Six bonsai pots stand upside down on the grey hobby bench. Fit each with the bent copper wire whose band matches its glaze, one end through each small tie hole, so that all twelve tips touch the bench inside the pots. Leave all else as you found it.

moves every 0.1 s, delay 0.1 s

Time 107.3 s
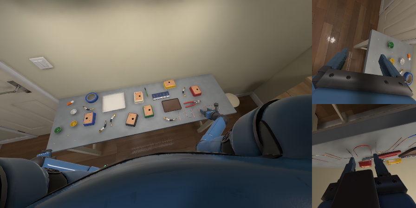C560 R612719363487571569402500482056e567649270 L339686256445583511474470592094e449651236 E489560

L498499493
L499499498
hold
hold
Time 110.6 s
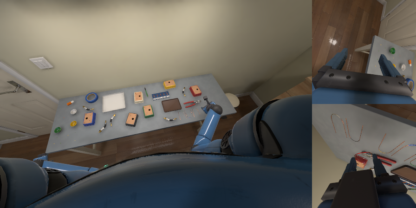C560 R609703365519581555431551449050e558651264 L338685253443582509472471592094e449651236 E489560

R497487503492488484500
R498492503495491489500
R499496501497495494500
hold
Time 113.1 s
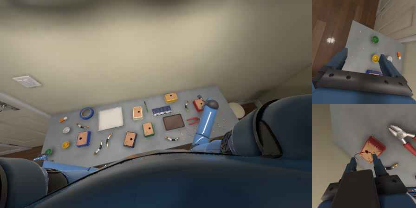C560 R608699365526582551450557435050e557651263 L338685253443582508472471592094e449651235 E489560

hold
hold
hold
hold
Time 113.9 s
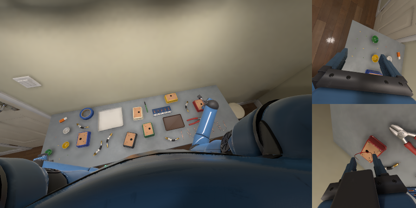C560 R608699366526582551450557435050e557651264 L338685253443582509472471592094e449651236 E489560

R499497501499497497500
R497496503497493494500
R496494505493490490500
R494493507490487486500
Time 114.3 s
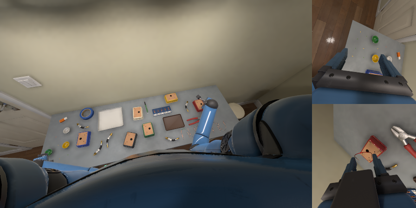C560 R607697367529582549461557428050e558651265 L338685253443582509472471592094e449651236 E489560

R493493508488486482500
R493495507486486481500
R493497508485487481500
R493499509484488481500
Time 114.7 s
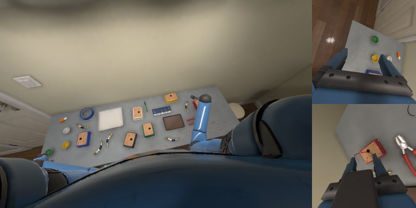C560 R604695371542581540493547412050e558650270 L338685253443582509472471592094e449651236 E489560

R493502509483489481500
R493505508482490481500
R494507506481490482500
R495508505481491483500
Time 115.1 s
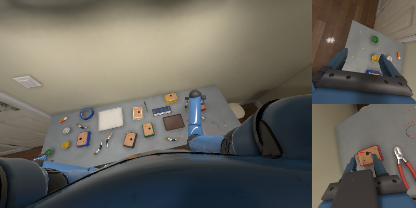C560 R601697374560576527518520404050e557648279 L338685253443582509472471592094e449651236 E489560

R497511503485493487500
R498513502490495493500
R499513500495498497500
R499510500
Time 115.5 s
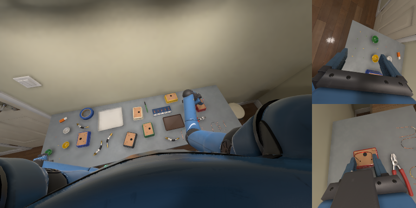C560 R600702375568571519527500404050e556647285 L338685253443582509472471592094e449651236 E489560

R500506500500500500500
R500502500
hold
hold
hold
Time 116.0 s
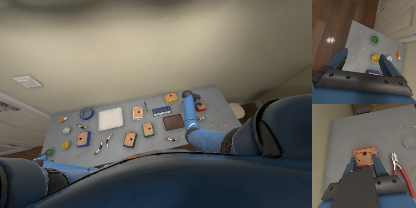C560 R600704375568571519527500404050e556647286 L338685253443582509472471592094e449651236 E489560

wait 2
R501502500500501500500
R501503500500502499500
R501502501
R500502501
R500503500
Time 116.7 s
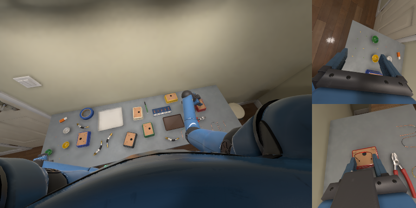C560 R600705375569570518525500403050e556646287 L338685253443582509472471592094e449651236 E489560

R500503499
R500503500
R500503500
hold
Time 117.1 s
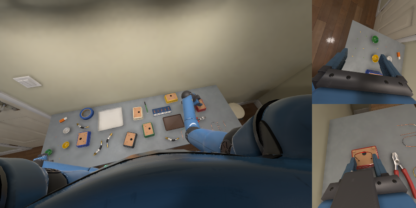C560 R600706375569570518525500403050e556646287 L338685253443582509472471592094e449651236 E489560

hold
hold
R500503500
R500507500
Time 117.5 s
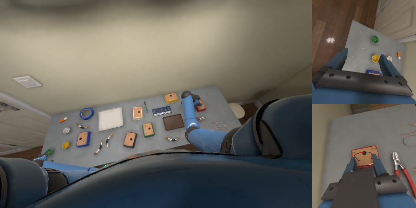C560 R600707375569570518525500403050e556646287 L338685253443582509472471592094e449651236 E489560

R500511500
R500513499
R500512500
R500510500
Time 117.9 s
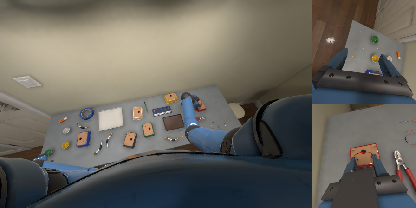C560 R600712375569570518525500403050e556645289 L338685253443582509472471592094e449651236 E489560

R500507500
R500504500
hold
R500502500500500500506
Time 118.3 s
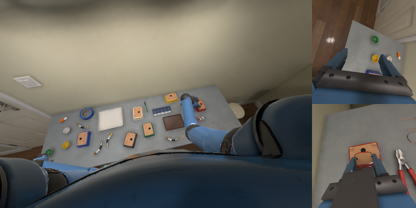C560 R600714376569570518525500403050e556645290 L338685253443582509472471592094e449651236 E489560

hold
hold
hold
hold
hold
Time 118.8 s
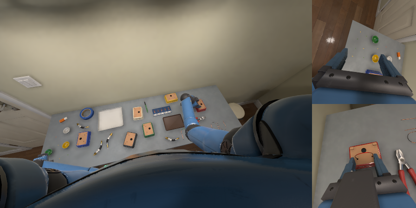C560 R600714376569570518525500403056e556645290 L338685253443582509472471592094e449651236 E489560

hold
hold
R497494498
R494486498500500501500
R491475498502501502500
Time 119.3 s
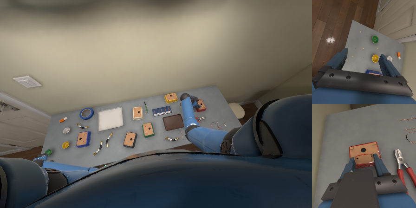C560 R599711375569570518526500403056e555646288 L338685253443582509472471592094e449651236 E489560

R490469495505502504500
R499474491512504510500
R511484487518507517500
R521489483520509520500
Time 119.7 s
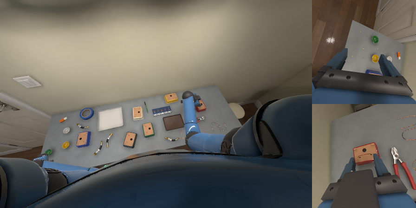C560 R599701371559576526518520404056e556649277 L338685253443582509472471592094e449651236 E489560

R526489481520511520500
R528489479520513520500
R530488477519514520500
R533489473516517518500
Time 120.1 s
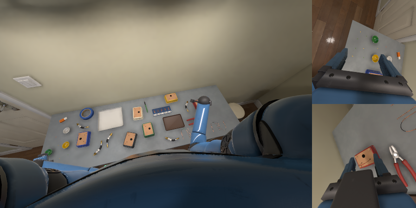C560 R610696362540582541489549414056e557651264 L338685253443582509472471592094e449651236 E489560

R535491470514520517500
R536499468513521517500
R536506467512522518500
R534514468511521519500
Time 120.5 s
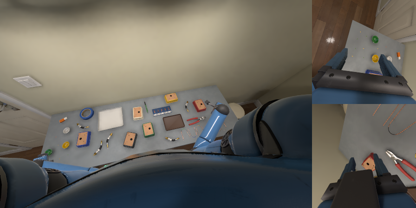C560 R626695349532582547450556435056e556651260 L338685253443582509472471592094e449651236 E489560

R531519470510520520500
R526521474510517522500
R522521477511514524500
R520520479511512525500
